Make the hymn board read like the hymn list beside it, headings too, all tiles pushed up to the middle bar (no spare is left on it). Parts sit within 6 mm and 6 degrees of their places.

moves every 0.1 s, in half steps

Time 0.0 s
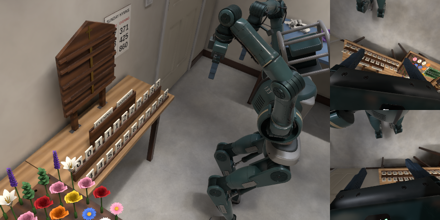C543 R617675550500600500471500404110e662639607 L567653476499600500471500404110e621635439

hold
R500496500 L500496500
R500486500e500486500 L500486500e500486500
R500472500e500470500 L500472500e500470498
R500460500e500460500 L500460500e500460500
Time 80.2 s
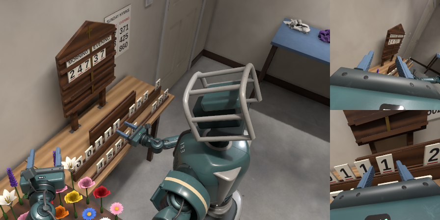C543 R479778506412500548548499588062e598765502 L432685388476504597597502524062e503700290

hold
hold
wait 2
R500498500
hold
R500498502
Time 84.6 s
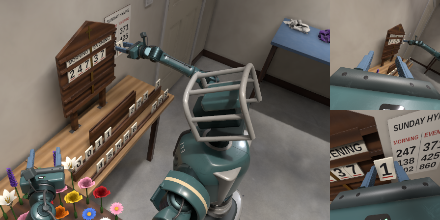C543 R466705581414519547548498588049e584713538 L432685388476504597597502524062e503700290

hold
hold
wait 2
R500502498
hold
hold
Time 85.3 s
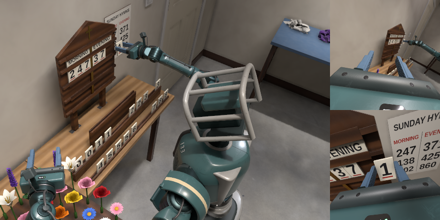C543 R466705581414519547548498588049e584714538 L432685388476504597597502524062e503700290

hold
R484496510
R471494516
R474494514
R488494509503500503500
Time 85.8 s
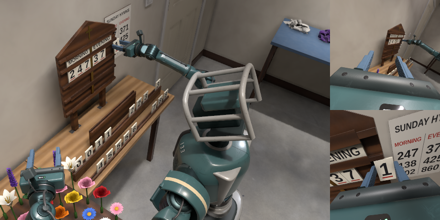C543 R461704583414519547548498588049e579713537 L432685388476504597597502524062e503700290

R491496506510500516500
R490500500514500526500
R487502486510500520500
R484502475506500509500
R486500474
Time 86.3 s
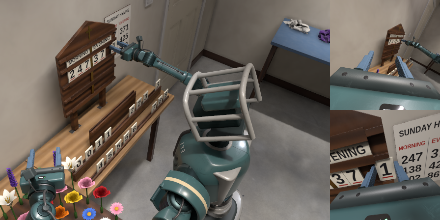C543 R458704580412502548548498588049e576721535 L432685388476504597597502524062e503700290

R491502479500500500510
R493502485500500500509
R493500487500498500500
R494500483500486500500
R495498477500476500500
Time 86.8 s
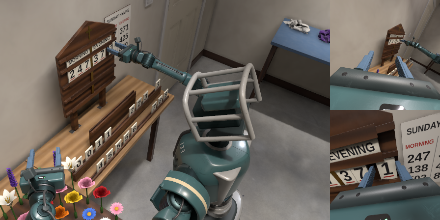C543 R456704576410502544544498590058e576721535 L432685388476504597597502524062e503700290

R494498473500478500500
R489500468498486500500e503490503
R486502472498492500500e493506497
R490502482
R496502493
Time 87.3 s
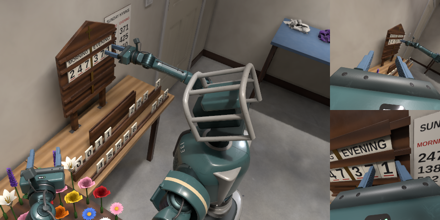C543 R453705569406502533533499594058e577719536 L432685388476504597597502524062e503700290

R499500496
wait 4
R497498497
hold
hold
R527502492
R555512488502498500504
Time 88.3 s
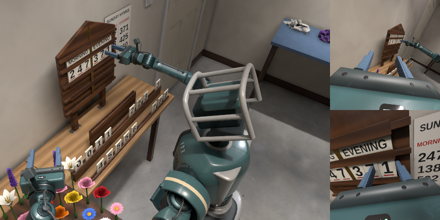C543 R455705568406502533533499594058e579719536 L432685388476504597597502524062e503700290

R573536499502500500500
R576558512500504500500
R578572518
R580572520500504500500
R580572520500504502500
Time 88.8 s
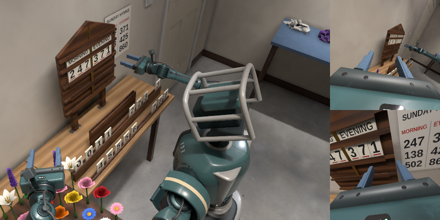C543 R476719570406502535535499594062e600726534 L432685388476504597597502524062e503700290

R580574520500506502500
R580574522500506500500
R580572520500504500500
R580574522500506500500
R580574522500506500500
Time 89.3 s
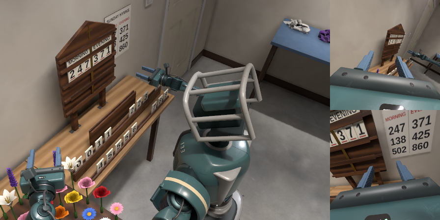C543 R497739575408501539539499592062e617737524 L432685388476504597597502524062e503700290

R580574522500506500500
R580574522500506500500
R580574520500506502500
R580574520500506502500
R580572520e529518463
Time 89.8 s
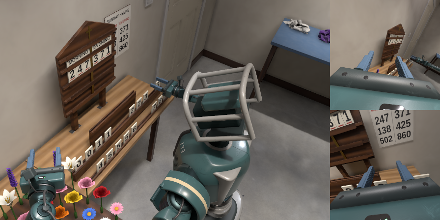C543 R517756580410501543543499590062e627746511 L432685388476504597597502524062e503700290

R580572520500504500500e524512470
R576572523500506500500e513516473
R571576526500506500500e502518479
R560578534
R552578542
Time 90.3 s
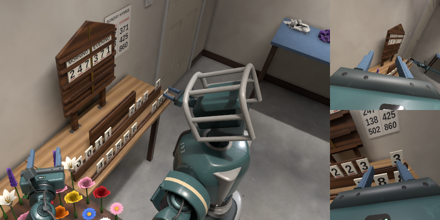C543 R539779587412501547547499588062e629750506 L432685388476504597597502524062e503700290

R537566541
R526552533
R514530519
hold
hold
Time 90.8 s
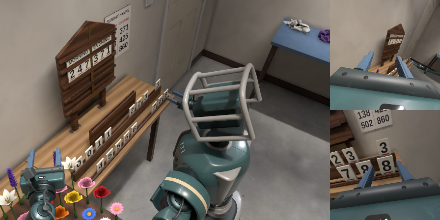C543 R545790594411501547547499589062e621753509 L432685388476504597597502524062e503700290

hold
hold
hold
R501500504
hold
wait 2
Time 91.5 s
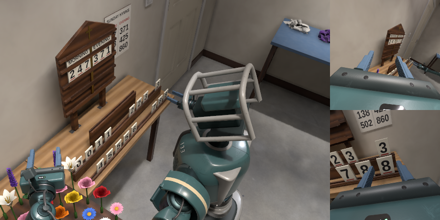C543 R545790594412501547547499588062e621752509 L432685388476504597597502524062e503700290

R482506510500502500500
R463512520
R465510518
R480504510
R491500504
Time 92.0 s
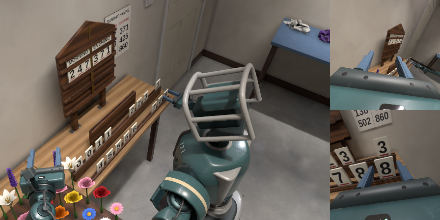C543 R539792598412501547547499588062e613754512 L432685388476504597597502524062e503700290

hold
hold
R500500500500500500481
hold
hold
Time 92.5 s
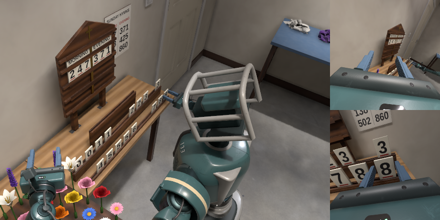C543 R538792598412501547547499588050e613754512 L432685388476504597597502524062e503700290

hold
R500496500
R500478500500500500494
R500454502
R500426502
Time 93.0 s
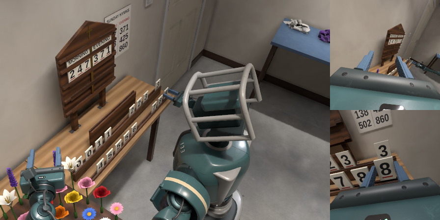C543 R538787598412501548548499588049e617752512 L432685388476504597597502524062e503700290

R495408495
R477408478
R457422460500500498500
R437442446
R425458434500498498500
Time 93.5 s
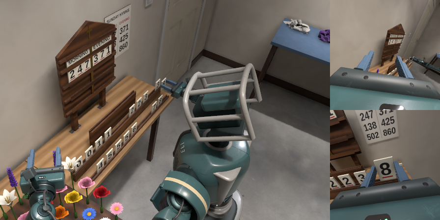C543 R532767592412502548548499588049e628746511 L432685388476504597597502524062e503700290

R421468429498498498500
R421468429498500498500
R419468429500500498500
R419468429499498496500
R419470429497498497500e460520504
